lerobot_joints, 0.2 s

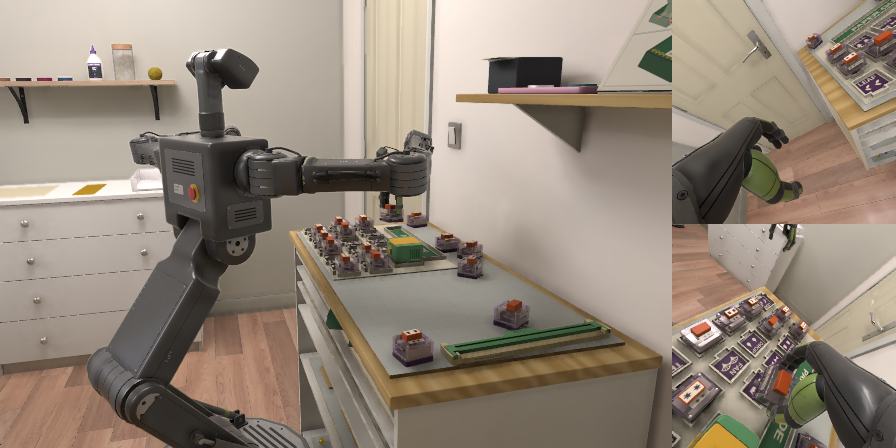R joints 91 58 -83 96 112 -71 -33, 473 -219 998, -8 -4 -100, 33 94 -7, 53, tips 15 12 124, 24 79 125, 7 79 126, -10 43 56, -22 41 51. L joints 105 89 -97 119 87 -61 11, 421 360 999, 0 0 -100, -94 34 0, 60, tips 15 -9 125, 24 -84 125, 7 -84 126, -10 -41 66, -21 -39 59. Torso joints 395. Base. Camera -673 -1222 1339, 66 71 -24, 73 -68 -1
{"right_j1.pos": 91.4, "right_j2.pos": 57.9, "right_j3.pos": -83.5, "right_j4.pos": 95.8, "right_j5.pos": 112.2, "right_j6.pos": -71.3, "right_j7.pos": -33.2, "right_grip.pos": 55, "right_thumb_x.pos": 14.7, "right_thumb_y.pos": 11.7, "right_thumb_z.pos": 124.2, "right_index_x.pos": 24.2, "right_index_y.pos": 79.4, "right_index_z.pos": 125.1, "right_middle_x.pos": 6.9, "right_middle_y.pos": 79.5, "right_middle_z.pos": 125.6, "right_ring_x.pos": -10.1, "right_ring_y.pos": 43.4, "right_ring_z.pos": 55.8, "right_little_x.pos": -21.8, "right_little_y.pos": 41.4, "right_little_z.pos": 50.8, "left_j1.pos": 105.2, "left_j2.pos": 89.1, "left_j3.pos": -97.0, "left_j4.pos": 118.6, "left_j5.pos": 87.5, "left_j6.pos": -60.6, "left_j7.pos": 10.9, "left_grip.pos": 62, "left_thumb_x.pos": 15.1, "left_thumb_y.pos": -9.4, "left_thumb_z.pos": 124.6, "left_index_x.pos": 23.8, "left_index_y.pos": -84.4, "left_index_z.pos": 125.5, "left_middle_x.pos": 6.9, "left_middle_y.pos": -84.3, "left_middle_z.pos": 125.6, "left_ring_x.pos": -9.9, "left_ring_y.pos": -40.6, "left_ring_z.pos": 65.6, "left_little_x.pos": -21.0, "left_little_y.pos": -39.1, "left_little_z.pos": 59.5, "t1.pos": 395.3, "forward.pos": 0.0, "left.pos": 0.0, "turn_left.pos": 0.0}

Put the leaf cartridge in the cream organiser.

{"right_j1.pos": 92.5, "right_j2.pos": 51.3, "right_j3.pos": -84.9, "right_j4.pos": 97.3, "right_j5.pos": 109.0, "right_j6.pos": -67.7, "right_j7.pos": -23.6, "right_grip.pos": 39, "right_thumb_x.pos": 15.7, "right_thumb_y.pos": 30.7, "right_thumb_z.pos": 121.3, "right_index_x.pos": 23.5, "right_index_y.pos": 70.4, "right_index_z.pos": 124.1, "right_middle_x.pos": 6.5, "right_middle_y.pos": 68.3, "right_middle_z.pos": 123.4, "right_ring_x.pos": -10.2, "right_ring_y.pos": 43.7, "right_ring_z.pos": 55.6, "right_little_x.pos": -21.2, "right_little_y.pos": 40.9, "right_little_z.pos": 51.2, "left_j1.pos": 105.3, "left_j2.pos": 89.1, "left_j3.pos": -96.9, "left_j4.pos": 118.5, "left_j5.pos": 87.6, "left_j6.pos": -60.7, "left_j7.pos": 10.9, "left_grip.pos": 62, "left_thumb_x.pos": 15.0, "left_thumb_y.pos": -9.7, "left_thumb_z.pos": 124.7, "left_index_x.pos": 23.7, "left_index_y.pos": -84.2, "left_index_z.pos": 125.5, "left_middle_x.pos": 6.9, "left_middle_y.pos": -84.1, "left_middle_z.pos": 125.6, "left_ring_x.pos": -9.9, "left_ring_y.pos": -40.6, "left_ring_z.pos": 64.9, "left_little_x.pos": -21.4, "left_little_y.pos": -39.1, "left_little_z.pos": 58.8, "t1.pos": 395.0, "forward.pos": -0.1, "left.pos": -0.2, "turn_left.pos": 0.0}
